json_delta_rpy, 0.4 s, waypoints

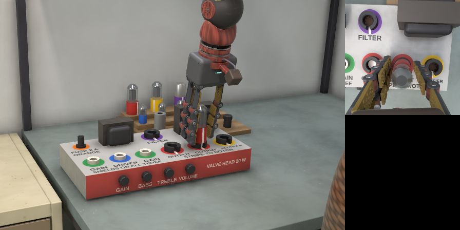R 579 101 92, 20 1 -98, 7 -100 0, 43. Base. Camera -405 690 505, 84 -44 -32, -46 -89 3

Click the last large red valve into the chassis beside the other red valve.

{"arm": {"position": {"x": 12.7, "y": 0.6, "z": 100.6}, "rotation": {"roll": 0.0, "pitch": 0.1, "yaw": 1.0}}, "base": {"forward": -0.1, "left": -0.1, "turn_left": 0.0}}
